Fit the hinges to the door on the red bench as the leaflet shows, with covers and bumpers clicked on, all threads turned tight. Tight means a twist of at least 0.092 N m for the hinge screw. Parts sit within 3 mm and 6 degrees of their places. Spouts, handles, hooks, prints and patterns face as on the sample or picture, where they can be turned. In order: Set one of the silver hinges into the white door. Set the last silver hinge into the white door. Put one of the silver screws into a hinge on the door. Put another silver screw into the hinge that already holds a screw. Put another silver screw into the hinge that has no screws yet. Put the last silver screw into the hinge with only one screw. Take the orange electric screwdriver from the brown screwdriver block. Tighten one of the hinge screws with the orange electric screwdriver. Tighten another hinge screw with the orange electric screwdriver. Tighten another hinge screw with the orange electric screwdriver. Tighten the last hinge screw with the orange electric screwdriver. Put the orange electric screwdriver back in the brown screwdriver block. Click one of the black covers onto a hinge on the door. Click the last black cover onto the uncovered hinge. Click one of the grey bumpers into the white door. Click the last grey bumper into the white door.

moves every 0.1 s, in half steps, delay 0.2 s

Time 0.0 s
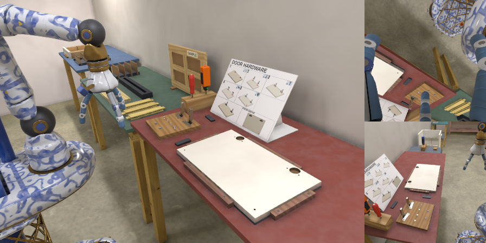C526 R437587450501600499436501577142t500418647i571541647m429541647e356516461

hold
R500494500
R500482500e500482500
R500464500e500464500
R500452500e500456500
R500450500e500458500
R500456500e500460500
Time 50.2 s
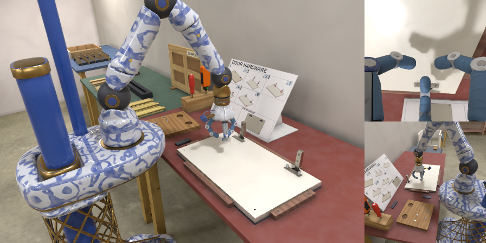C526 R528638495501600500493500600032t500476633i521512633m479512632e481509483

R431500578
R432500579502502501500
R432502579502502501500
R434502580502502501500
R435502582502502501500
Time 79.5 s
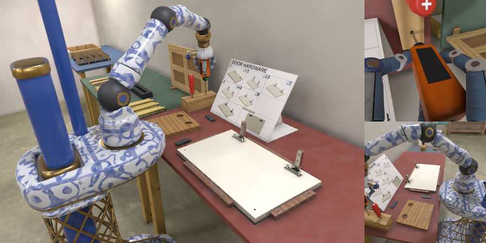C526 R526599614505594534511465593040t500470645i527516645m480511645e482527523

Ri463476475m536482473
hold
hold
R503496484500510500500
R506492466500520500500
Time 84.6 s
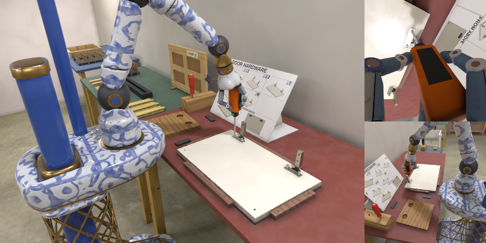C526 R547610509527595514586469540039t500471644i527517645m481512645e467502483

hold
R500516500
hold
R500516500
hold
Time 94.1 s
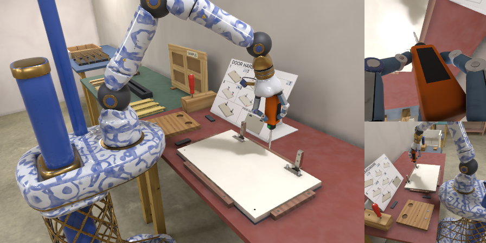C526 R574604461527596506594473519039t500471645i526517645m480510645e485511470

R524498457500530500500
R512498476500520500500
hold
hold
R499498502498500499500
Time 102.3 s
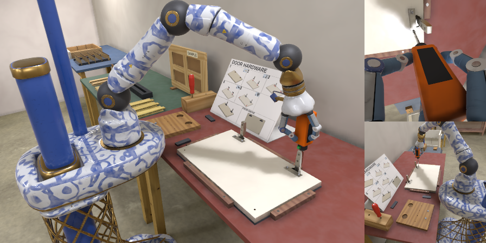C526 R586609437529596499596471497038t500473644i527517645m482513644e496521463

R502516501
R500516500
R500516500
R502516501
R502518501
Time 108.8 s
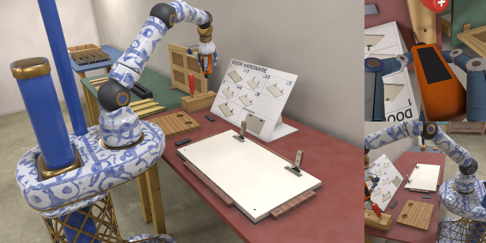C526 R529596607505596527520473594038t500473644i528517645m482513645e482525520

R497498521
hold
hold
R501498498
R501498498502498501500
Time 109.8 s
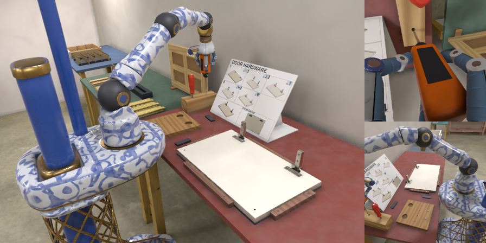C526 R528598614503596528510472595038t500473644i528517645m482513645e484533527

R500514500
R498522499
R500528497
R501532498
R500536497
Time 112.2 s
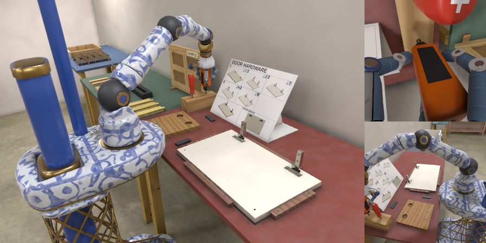C526 R528616614503596528510472595047t500468644i532519646m478515645e487536528

Rt500498501i500500501
Rt500499500i497498500m497501500
Rt500499500
R498498499m499500500
R498494499
R500482500
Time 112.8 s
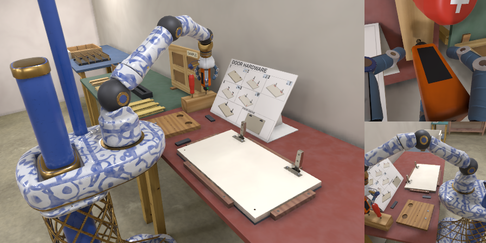C526 R528616614502596528510472595072t500456646i539523647m462522646e487536528

R502466501
R500446500
R500430500
R500424500
R500424500
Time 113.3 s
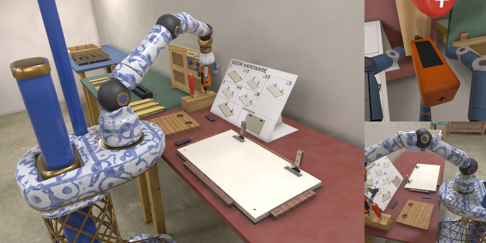C526 R528607614503596528510472595072t500456646i538522647m462522646e485533527

R500434500
R500448497500502500500
R500472484497514500500
R500490466493526502500
R500498445493530502500
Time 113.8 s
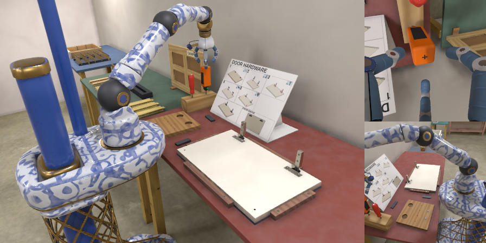C526 R528590614503596528511472595072t500456646i538522647m462522646e483531527

R500500426492532501500
R500500408490532502500
R502506399490532505500
R502520399490532505500
R503536405490532505500
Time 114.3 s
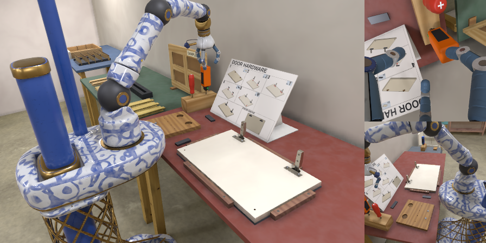C526 R528589597508598521537478590072t500456646i538522647m462522646e478519517

R501558422490530505500
R502580439492530503500
R501594462493532505500
R498600480492532506500
R501604493492532506500
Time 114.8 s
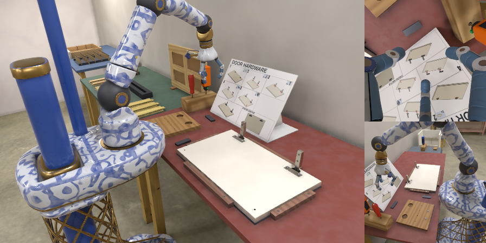C526 R528605573509599510565486575072t500456646i538522647m462522646e475513509

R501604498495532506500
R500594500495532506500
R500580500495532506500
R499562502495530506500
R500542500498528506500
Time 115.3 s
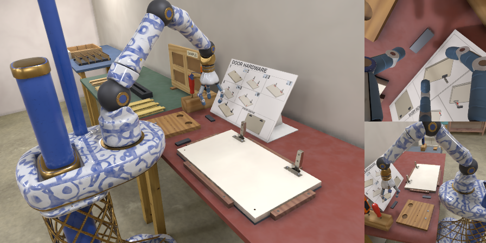C526 R528632571504600502585495552072t500456646i538522647m462522646e482525520

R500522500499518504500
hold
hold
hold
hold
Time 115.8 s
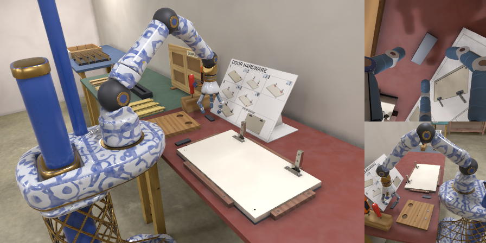C526 R528641571500600500593500537072t500456646i538522647m462522646e484529523

hold
R492492506500498500500t500503500i498498500m502498500
R481486513501496498500t500508500i493496500m507496500
R469488521501494498500t500512500i490494500m510494500
R462494526500494500500t500504499i494497499m506497499
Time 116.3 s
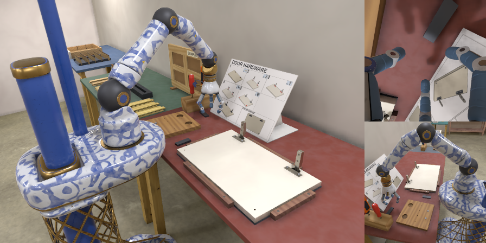C526 R528640572500600500593500538071t500457646i538522647m462522646e484528523

R469506521500496500500t500515495i480488493m520488493
R482516511500496500500t500503500i497498500m503498500
R493512505t500510498i488493496m511494496
R499504502t500496503i506504503m494504503
hold
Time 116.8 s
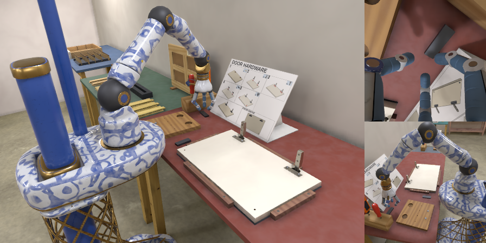C526 R520640577501600500591499542034t500473644i521512644m479512643e480528526

Rm493504503
R500502500
R498514499t500499500
R498526499
R500530500
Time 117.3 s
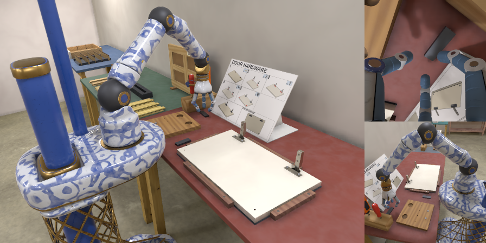C526 R520641577501600500591499542045t500469647i527516647m473516646e480528526

R500528500
R500520500
R500512500
R500506500
hold
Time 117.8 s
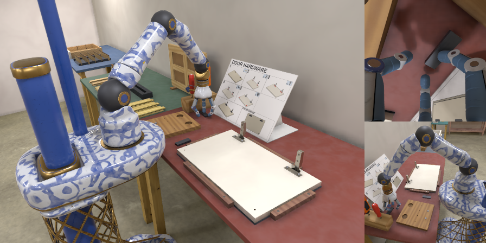C526 R520648577501600500591499542046t500469647i527515646m473516646e482532528

hold
R502502491i502501501
R503502481499498502500
R504502474
R505504470i501501501
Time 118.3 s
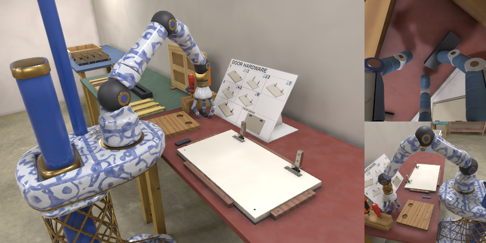C526 R520648576501600501591499542046t500469647i527515646m473516646e482531527

R505504473
R504500477
R500488487
R501476498i500500501
R504470520498504499500i499500500
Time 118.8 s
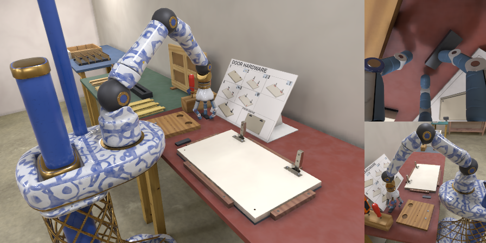C526 R521648570500600501590499543047t500469647i528516647m473516646e483528524

R507472538498508499500i499499500
R509478539500508500500
R508484531500508500500
R504490517500506500500
hold
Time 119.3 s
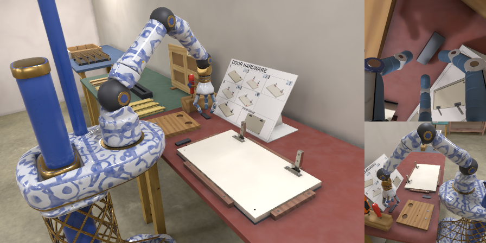C526 R522641576501600500592499539047t500469647i528516647m473516646e481529526

hold
hold
R502510501
R502524501
R502534501
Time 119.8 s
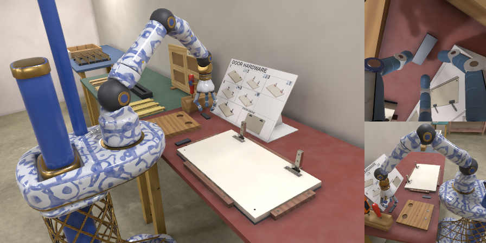C526 R523641578501600500593499537046t500469647i528516647m473516646e481530527

R500538503
R500532503
R500524500
R501516498
R498512499
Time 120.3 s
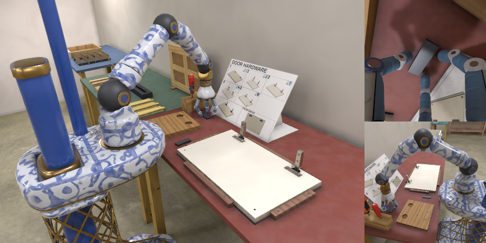C526 R523650579501600500593499537046t500469647i527516647m473516646e483535530

R498510499i500501500
hold
R498510499499500502500
hold
Rt500502500i498499500m501498500
Rt500505500i496498500m503497500
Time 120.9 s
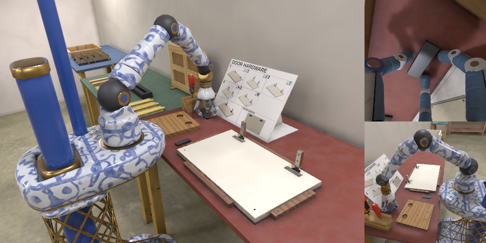C526 R523650579501600501593499537046t500469646i527516646m473516646e484535530

hold
Rt500505500m503498500
Rt500505500i496498500m503498500
R503510500t500505500m503498501
Rt500505500i497498501m503498501
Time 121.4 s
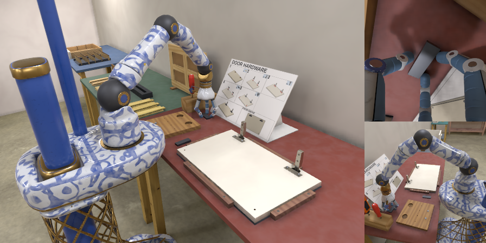C526 R523650578500600500593500537039t500472647i524514646m476514646e484535530

Rt500504499i498498499m502499499
Rt500506498i494496498m506497498
hold
hold
hold
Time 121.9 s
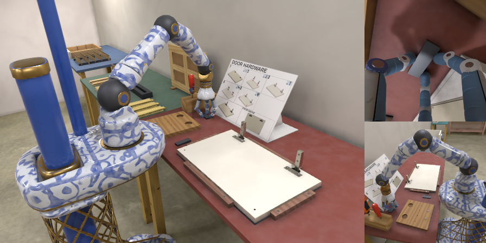C526 R523650578500600500593500537030t500475646i519511646m481511645e484536530

hold
hold
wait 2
R503506500
R503496500
R503480497
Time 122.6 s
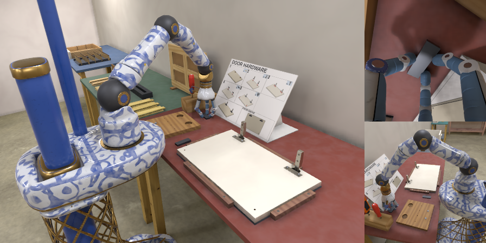C526 R523650578500600500593501537029t500475646i518511645m482511645e484536530

R503456484501498498500t500505498i499497499m501498499
R506444463
R512452431500496500500
R517466407
R519480395
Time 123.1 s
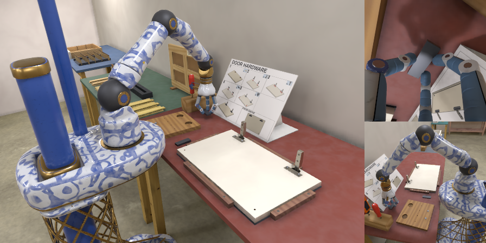C526 R524643575501600501593499538028t500475646i518511645m482511645e482529525

R520490391499498502500
R522496392499496502500
R520498391
R520498391498498499500
R520496394t500505499i499496499m500497500
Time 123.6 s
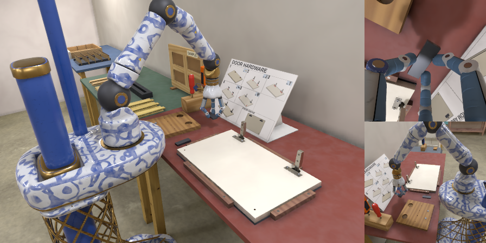C526 R529638547500600501591499540028t500475646i518511645m482511645e483518509

R523496393499498502500
R526498393499498502500
R530498394500496500500
R533498394
R538498398497498500500
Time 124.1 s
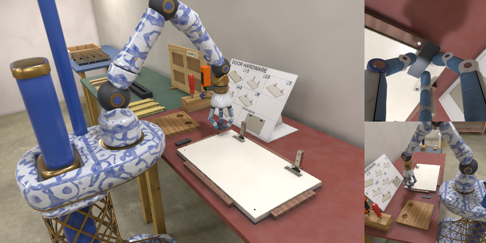C526 R535637517500600501591499542029t500475647i518511645m482511645e485513494

R542498399497498500500
R546498400500498500500
R551498401500498500500
R554498404498498499500
R555498405498496499500
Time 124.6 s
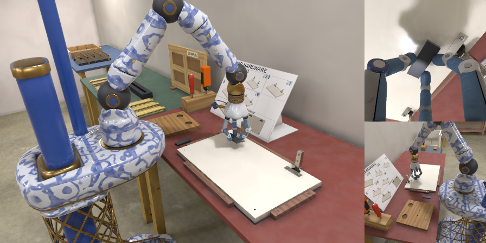C526 R547636486500600501589500545029t500475647i518511645m482511645e492516478

R555498405e527528447
R555498405
R555500405498498499500
R554500407498496499500
R550500414
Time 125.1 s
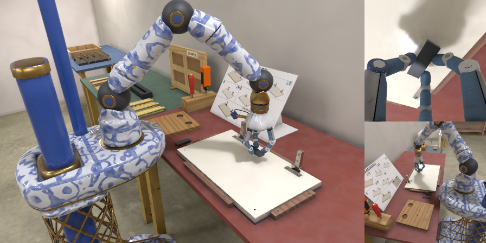C526 R562636459500600500588500547029t500475647i518511645m482511645e499524464

R544500424500498500500
R533504444
R523506461500498497500
R511504481i500497500m500497500
R502500494
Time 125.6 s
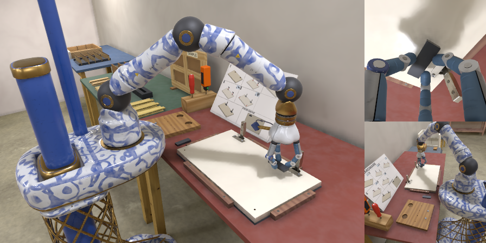C526 R573636440499600500587501549029t500475647i518511645m482511645e504533456

hold
hold
hold
R515504507499498502500
R531508516499498504500
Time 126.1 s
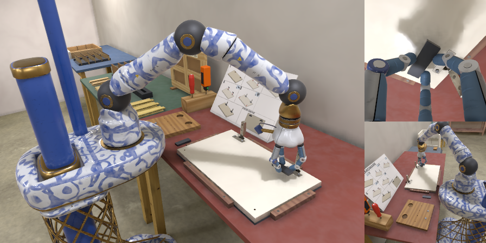C526 R574637437500600500587500549029t500475647i519511646m482511646e505534454

R547516525499500504500
R550522527497500503500
R540524521
R524524512499500502500
R509518505
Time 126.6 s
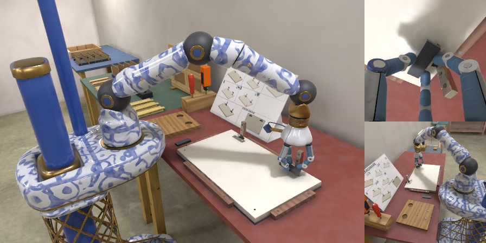C526 R583640442497600499587503550029t500475647i519511646m482511646e512544457

R502510501
R500504500
R500502500i497499499m500496499
R500502500
Ri498498498m502498498
